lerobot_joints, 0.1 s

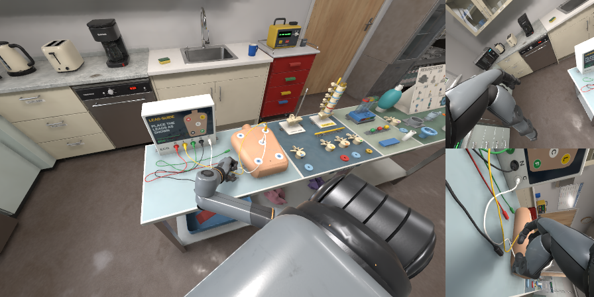R joints -5 24 -33 106 -42 -103 52, 414 -328 57, -26 -61 -75, 81 -55 17, 9, tips 17 28 107, 26 64 109, 6 43 75, -13 41 66. L joints 88 90 -39 108 95 -97 42, 521 294 598, 0 0 -100, -100 0 0, 96, tips 17 13 122, 29 -106 123, 6 -107 125, -18 -107 121. Torso joints 708. Base. Head -36 47. Camera 114 -47 662, 55 -40 -74, -59 -81 0
{"right_j1.pos": -5.0, "right_j2.pos": 24.0, "right_j3.pos": -33.5, "right_j4.pos": 106.5, "right_j5.pos": -42.0, "right_j6.pos": -103.2, "right_j7.pos": 52.2, "right_grip.pos": 9, "right_thumb_x.pos": 17.5, "right_thumb_y.pos": 28.4, "right_thumb_z.pos": 107.4, "right_index_x.pos": 25.5, "right_index_y.pos": 64.2, "right_index_z.pos": 109.3, "right_middle_x.pos": 5.6, "right_middle_y.pos": 43.3, "right_middle_z.pos": 74.6, "right_ring_x.pos": -13.1, "right_ring_y.pos": 40.6, "right_ring_z.pos": 66.2, "left_j1.pos": 87.9, "left_j2.pos": 89.9, "left_j3.pos": -39.4, "left_j4.pos": 108.0, "left_j5.pos": 94.8, "left_j6.pos": -97.3, "left_j7.pos": 42.0, "left_grip.pos": 100, "left_thumb_x.pos": 16.9, "left_thumb_y.pos": 12.7, "left_thumb_z.pos": 121.9, "left_index_x.pos": 29.1, "left_index_y.pos": -106.0, "left_index_z.pos": 123.5, "left_middle_x.pos": 5.6, "left_middle_y.pos": -106.9, "left_middle_z.pos": 124.6, "left_ring_x.pos": -18.0, "left_ring_y.pos": -107.0, "left_ring_z.pos": 121.0, "t1.pos": 707.9, "forward.pos": 0.0, "left.pos": 0.0, "turn_left.pos": 0.0, "pan.pos": -35.8, "tilt.pos": 47.4}

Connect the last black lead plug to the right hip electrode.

{"right_j1.pos": -3.5, "right_j2.pos": 19.3, "right_j3.pos": -32.9, "right_j4.pos": 98.6, "right_j5.pos": -45.6, "right_j6.pos": -104.0, "right_j7.pos": 52.3, "right_grip.pos": 10, "right_thumb_x.pos": 17.2, "right_thumb_y.pos": 28.2, "right_thumb_z.pos": 107.9, "right_index_x.pos": 25.8, "right_index_y.pos": 64.3, "right_index_z.pos": 109.3, "right_middle_x.pos": 5.6, "right_middle_y.pos": 43.3, "right_middle_z.pos": 74.2, "right_ring_x.pos": -13.3, "right_ring_y.pos": 40.8, "right_ring_z.pos": 66.1, "left_j1.pos": 87.9, "left_j2.pos": 90.0, "left_j3.pos": -39.4, "left_j4.pos": 108.0, "left_j5.pos": 94.8, "left_j6.pos": -97.3, "left_j7.pos": 42.1, "left_grip.pos": 100, "left_thumb_x.pos": 16.9, "left_thumb_y.pos": 12.7, "left_thumb_z.pos": 121.9, "left_index_x.pos": 29.1, "left_index_y.pos": -106.0, "left_index_z.pos": 123.5, "left_middle_x.pos": 5.6, "left_middle_y.pos": -106.9, "left_middle_z.pos": 124.6, "left_ring_x.pos": -18.0, "left_ring_y.pos": -107.0, "left_ring_z.pos": 121.0, "t1.pos": 707.8, "forward.pos": 0.0, "left.pos": 0.0, "turn_left.pos": 0.0, "pan.pos": -35.8, "tilt.pos": 47.4}
